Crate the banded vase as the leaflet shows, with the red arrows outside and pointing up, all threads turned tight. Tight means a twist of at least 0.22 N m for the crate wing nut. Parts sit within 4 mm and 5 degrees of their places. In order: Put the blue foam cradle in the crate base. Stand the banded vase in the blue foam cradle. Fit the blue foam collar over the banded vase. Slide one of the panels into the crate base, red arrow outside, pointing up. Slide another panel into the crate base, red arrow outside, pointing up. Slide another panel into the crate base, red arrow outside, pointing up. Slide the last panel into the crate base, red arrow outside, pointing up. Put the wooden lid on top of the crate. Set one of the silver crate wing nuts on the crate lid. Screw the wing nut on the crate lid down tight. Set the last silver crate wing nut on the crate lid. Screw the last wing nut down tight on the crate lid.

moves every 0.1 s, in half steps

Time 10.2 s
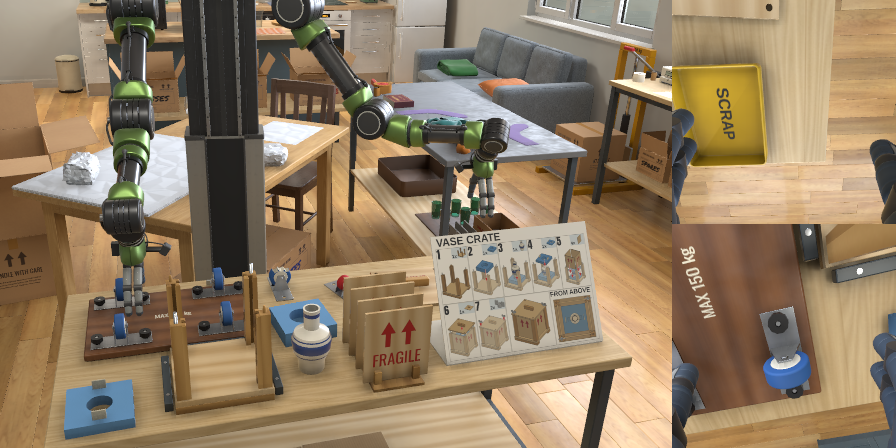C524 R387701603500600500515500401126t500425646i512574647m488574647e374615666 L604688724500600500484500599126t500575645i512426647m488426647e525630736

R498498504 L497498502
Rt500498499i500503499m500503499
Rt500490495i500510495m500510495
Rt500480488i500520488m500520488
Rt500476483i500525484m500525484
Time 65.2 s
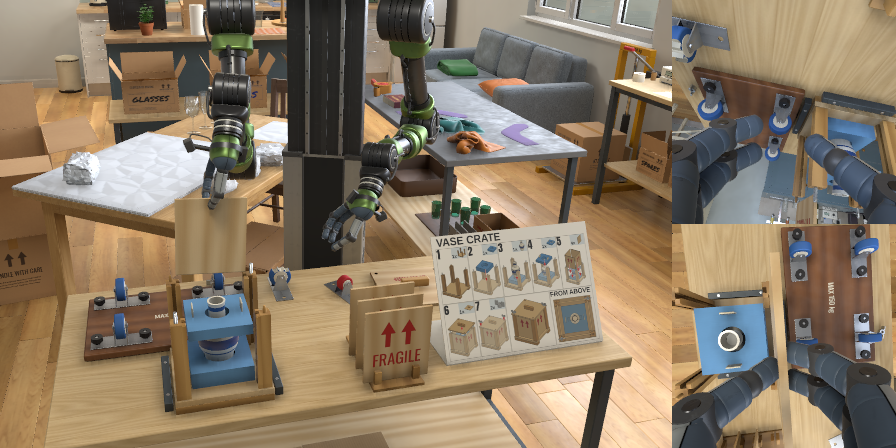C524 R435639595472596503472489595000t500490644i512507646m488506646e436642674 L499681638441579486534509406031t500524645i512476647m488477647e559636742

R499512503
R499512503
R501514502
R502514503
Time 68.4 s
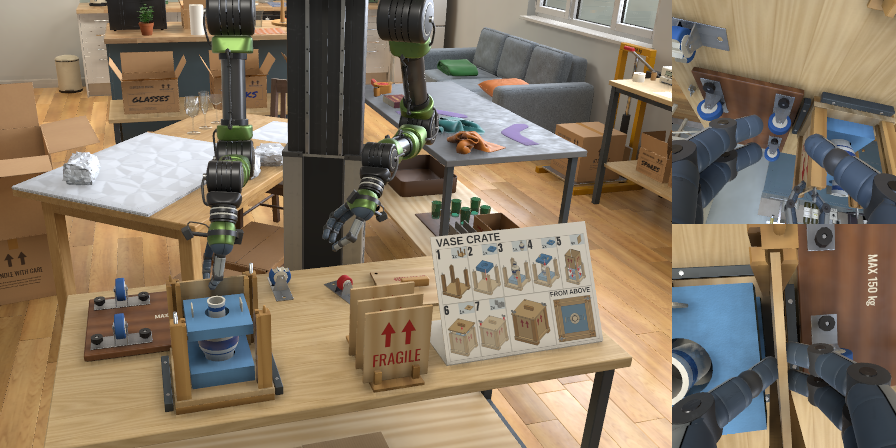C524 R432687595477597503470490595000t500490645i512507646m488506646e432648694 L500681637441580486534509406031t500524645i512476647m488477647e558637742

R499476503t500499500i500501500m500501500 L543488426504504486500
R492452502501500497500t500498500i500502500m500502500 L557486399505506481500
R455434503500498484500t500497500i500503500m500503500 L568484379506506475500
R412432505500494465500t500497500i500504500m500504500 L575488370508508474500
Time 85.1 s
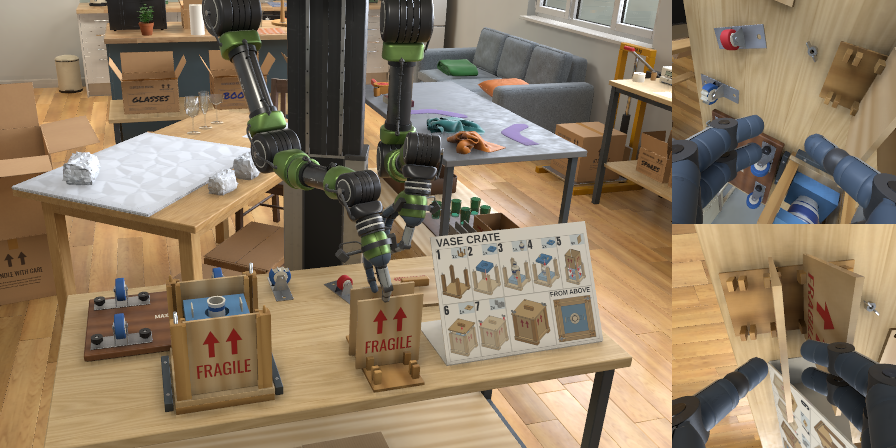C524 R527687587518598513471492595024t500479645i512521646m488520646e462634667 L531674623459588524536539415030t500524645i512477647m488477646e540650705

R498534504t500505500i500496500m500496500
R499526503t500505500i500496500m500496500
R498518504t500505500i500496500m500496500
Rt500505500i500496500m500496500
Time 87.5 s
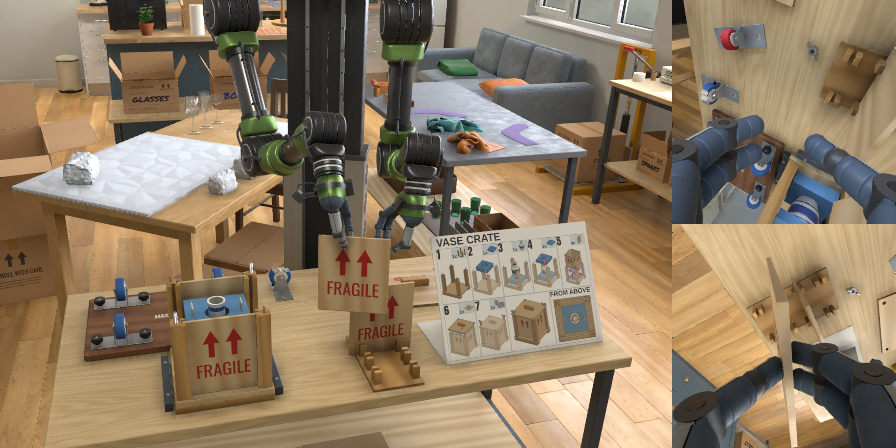C524 R503654585524597504512493599000t500493644i512510646m488510646e454637668 L531674623459588524536539415030t500524645i512477647m488477646e540650705

R391382497500562500500
R384392496500564500500
R371410494499566498500
R360438494499566498500
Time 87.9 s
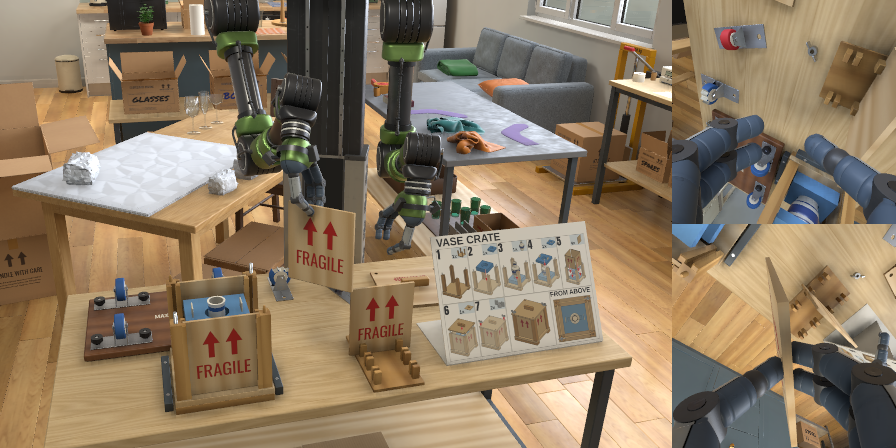C524 R485636584525597495546493589000t500493644i512510646m488510646e452635663 L531674623459588524536539415030t500524645i512477647m488477646e540650705

R350466493499566498500
R343490493500564500500
R342504491500562500500
R342512491500560500500
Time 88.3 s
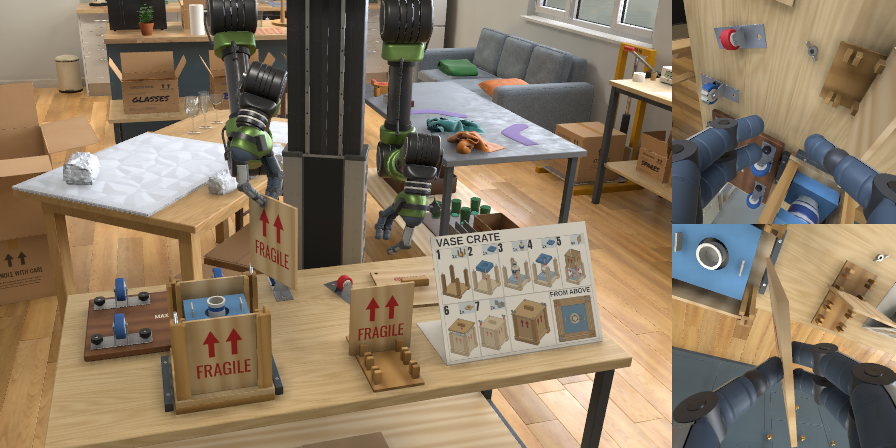C524 R461633581523596486574492567000t500493644i512510646m488510646e444636662 L531674623459588524536539415030t500524645i512477647m488477646e540650705

R343516493497558499500
R343518493497554499500
R347520492498548501500
R350520489498540501500t500522488i500481491m500481491
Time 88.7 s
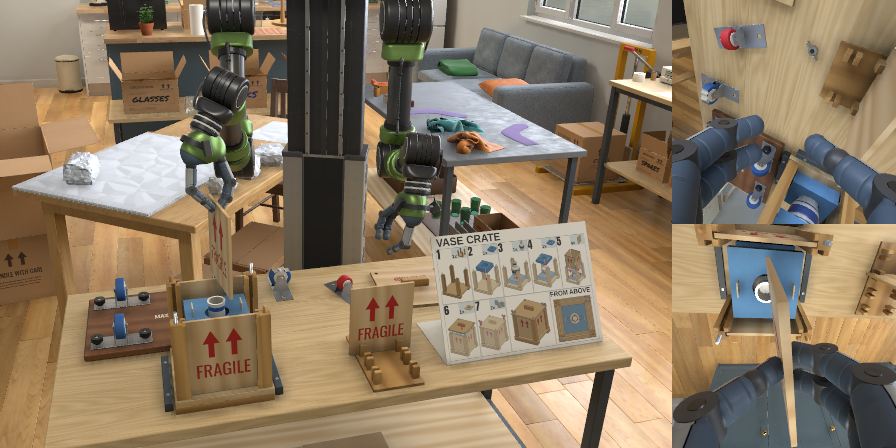C524 R439635579519596480589492544000t500493644i512510646m488510646e435637663 L531674623459588523536539415030t500524645i512477647m488477646e540650705

R367520487498530501500
R394520486
R428514489
R461506493
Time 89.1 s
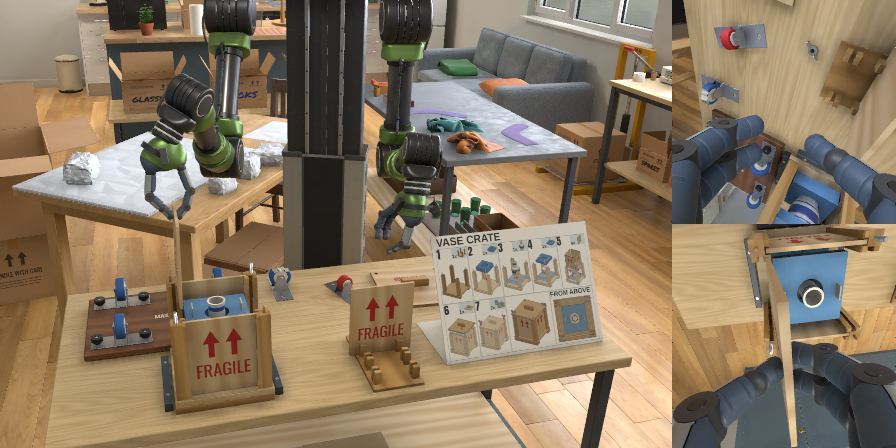C524 R417639576515596477595492530000t500493644i512510646m488510646e429637663 L531674623459588523536539415030t500524645i512477647m488477646e540650705

hold
R497498502
hold
hold
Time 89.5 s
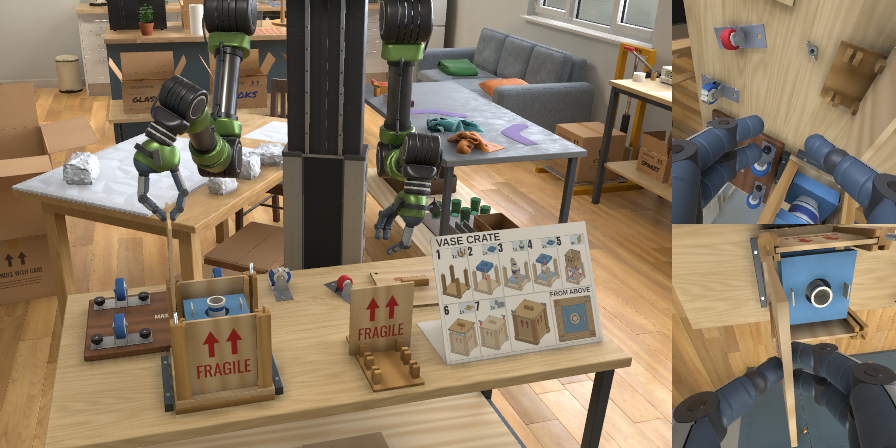C524 R415639576515596477595492529000t500493644i512510646m488510646e428637663 L531674623459588523536539415030t500524645i512477647m488477646e540650705

hold
hold
R501500502499500498500
R500504500498500497500
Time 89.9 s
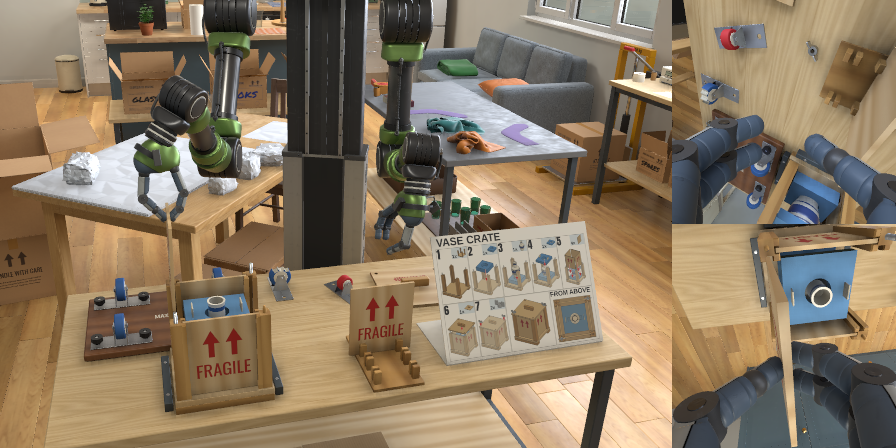C524 R415639576515596476595492529000t500493644i512510646m488510646e428637663 L531674623459588524536539415030t500524645i512477647m488477646e540650705

R499508498497500495500
R499512498
R498514501
R499514503
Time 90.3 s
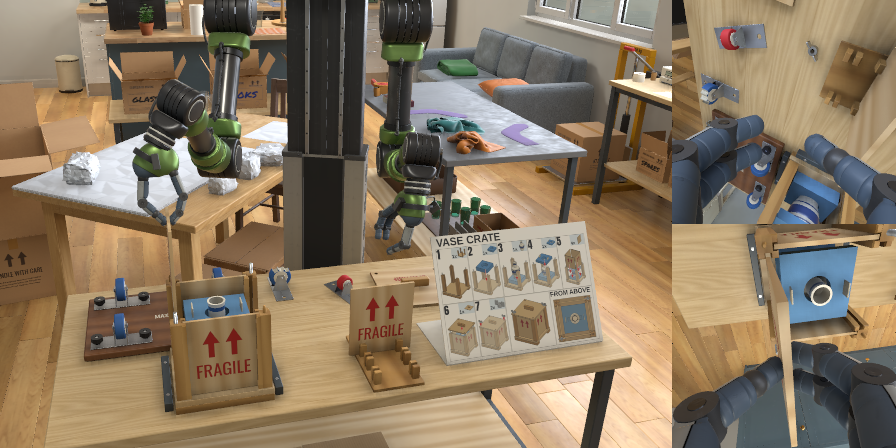C524 R415642575517595475595491530000t500493644i512510646m488510646e427638664 L531674623459588524536539415030t500524645i512477647m488477646e540650705

R499514505
R499514505502500499500
R500512504
R501512502503498501500
